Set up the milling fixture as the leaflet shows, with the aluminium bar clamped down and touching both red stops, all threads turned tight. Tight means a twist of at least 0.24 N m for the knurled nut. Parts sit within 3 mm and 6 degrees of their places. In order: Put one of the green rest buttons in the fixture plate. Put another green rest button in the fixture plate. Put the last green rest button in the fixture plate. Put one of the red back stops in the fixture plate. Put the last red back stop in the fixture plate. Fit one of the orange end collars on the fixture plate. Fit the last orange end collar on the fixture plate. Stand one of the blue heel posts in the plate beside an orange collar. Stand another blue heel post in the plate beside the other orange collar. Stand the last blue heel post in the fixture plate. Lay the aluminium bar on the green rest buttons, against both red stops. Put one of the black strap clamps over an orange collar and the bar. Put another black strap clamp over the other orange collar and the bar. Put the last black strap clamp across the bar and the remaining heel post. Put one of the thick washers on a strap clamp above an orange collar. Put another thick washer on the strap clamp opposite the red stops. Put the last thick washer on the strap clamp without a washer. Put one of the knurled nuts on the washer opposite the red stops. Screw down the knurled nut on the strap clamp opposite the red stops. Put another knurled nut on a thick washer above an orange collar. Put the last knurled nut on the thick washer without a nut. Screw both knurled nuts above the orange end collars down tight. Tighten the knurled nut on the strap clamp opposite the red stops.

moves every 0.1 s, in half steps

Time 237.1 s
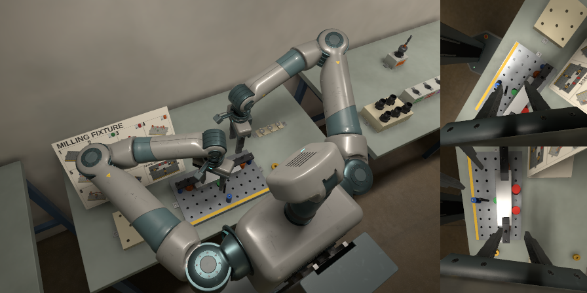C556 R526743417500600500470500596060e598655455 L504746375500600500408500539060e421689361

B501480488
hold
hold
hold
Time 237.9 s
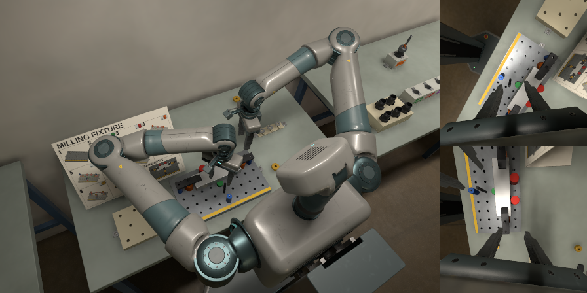C556 R532742420500600500473500596060e606655457 L509746379500600500409500541060e427689367

hold
hold
hold
hold
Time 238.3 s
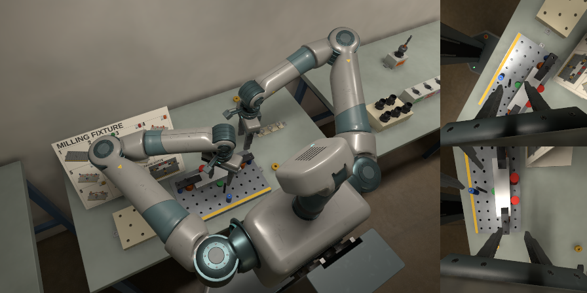C556 R532743420500600500472500596060e605655457 L509746379500600500409500540060e426689366

hold
R506502513 L486498497
R509506532 L467498498
R520512569 L430498496
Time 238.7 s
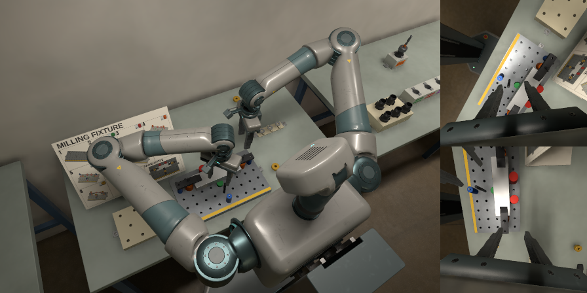C556 R533743422500600500472500596060e607656458 L507746379500600500409500541060e425689365

R529518601500498500505 L396498495500500500495
R538522629 L365498489
R543524647500496500504e583542505 L348498481500500500497
R547524656503494501500e573540502 L342498469
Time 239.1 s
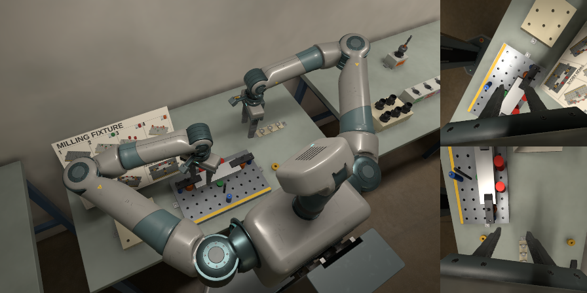C556 R538747441500600499471501596069e619663459 L488746378501600500409501541051e411690345

R547524661503494501505e562534499 L341498457501498502497
R547524661503494501500e548534499 L346496439
R549524662502494499506e534534501 L352496426
R549524662502492499500e521534503 L361496410
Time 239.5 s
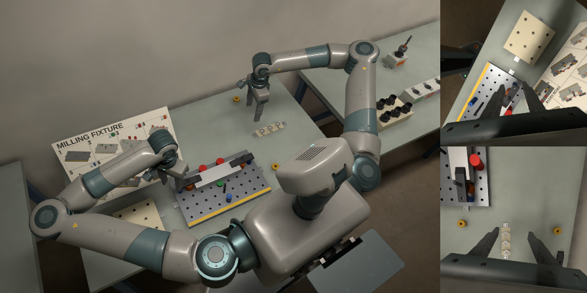C556 R545751467500600499468501595080e629668459 L463746370501600500408500540048e400692314

R550522664502492499503e508532504 L372498405
R547524664503492501500e494528506 L393500408
R547526664503492501500 L416500421498500501500
R546530662 L441500441
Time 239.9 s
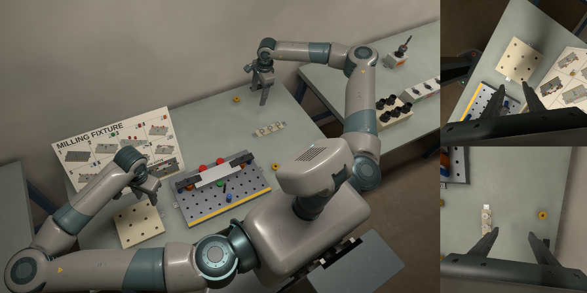C556 R553755494500600499464501593083e630673459 L444746356501600501408500540048e398692285

R546534662503494501500 L462500461
R544544659503494501500 L477502477
R542554650
R534566619504496499500
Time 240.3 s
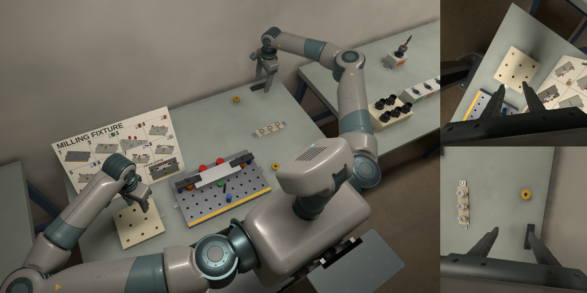C556 R561762520500600498461502592083e621681462 L438746351500600500408500540048e399691276

R523570585
R512564547 L501498497
R506548523
R500530507
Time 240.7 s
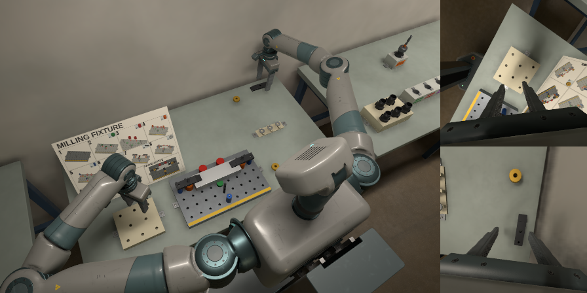C556 R564773531500600499460501592083e613689463 L438746351500600500408500540048e399691276

R498516501
hold
hold
hold
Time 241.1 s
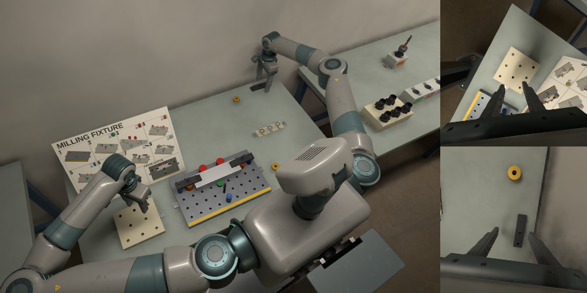C556 R564775531500600500460500592083e613690463 L438746351500600500408500540048e399691276

hold
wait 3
R503496498 L504500499
hold
hold
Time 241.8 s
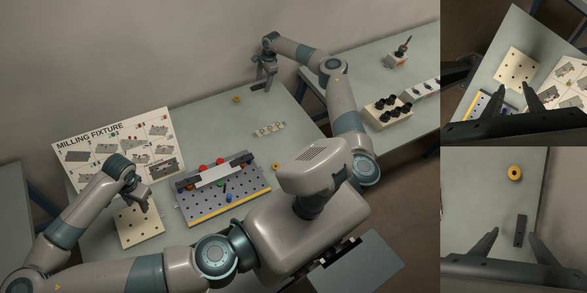C556 R564775531500600500460500592083e613690463 L438746351500600500408500540048e399692276

hold
L502498499
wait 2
R502512499
R502528499500498500500
R502538499
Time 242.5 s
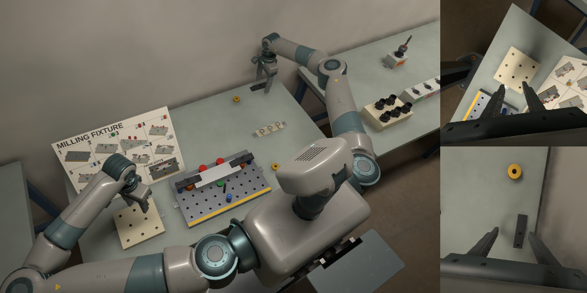C556 R564777531500600500460500591083e612691463 L438746351500600500408500540048e399692276

R502538499
R502528499
hold
R502504499
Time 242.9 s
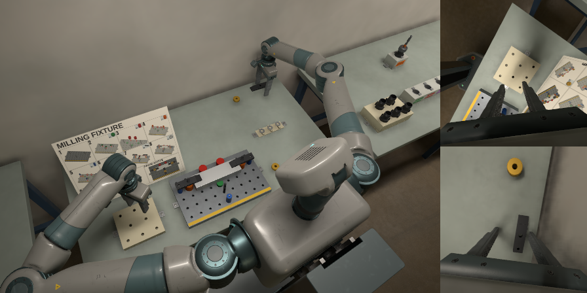C556 R564782532500600500459500591083e611694463 L438746351500600500408500540048e399692276

hold
R501500497500500500460 L502498499
R501500497500500500460
R502498496500500500460
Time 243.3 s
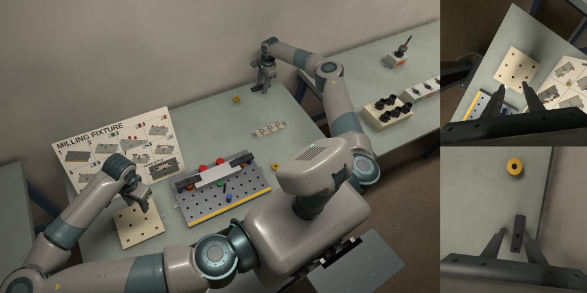C556 R564782532500600500459500591051e611694463 L438746351500600500408500540048e399692276

R502498496500500500460
R503498498501500502460
R503498498501500502490
R502498499500500500490
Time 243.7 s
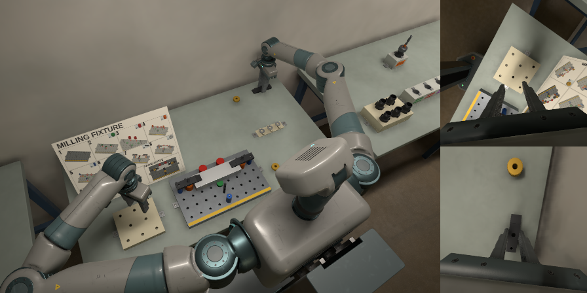C556 R564782532500600500459500591028e612694463 L438746351500600500408500540048e399692276

R502498499500500500490
hold
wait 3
R501484497
R502464496
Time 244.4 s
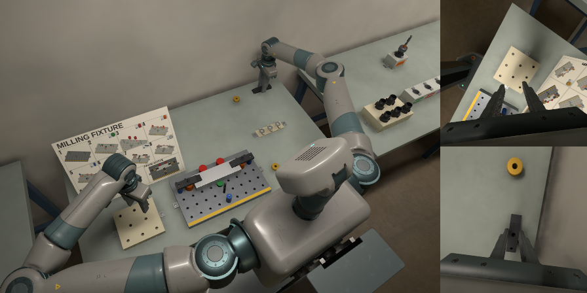C556 R564782532500600500459500591028e612694463 L438746351500600500408500540048e399692276

R500428493500502500500
R497394485500506500500
R490368463500514500500e527422497
R484360441500522500500e539416493
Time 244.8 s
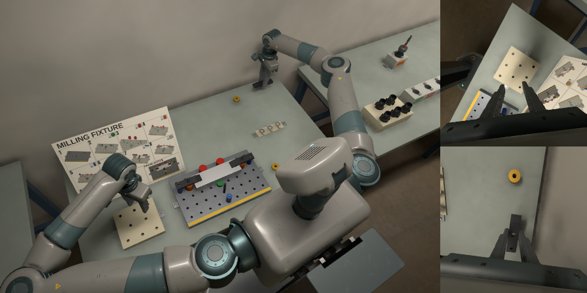C556 R564768530500600500462500592028e615686463 L438746351500600500408500540048e399692276

R473374410498530501500e548420489
R466396385498534501500e549428487
R459430364498540501500
R455458350497542499500
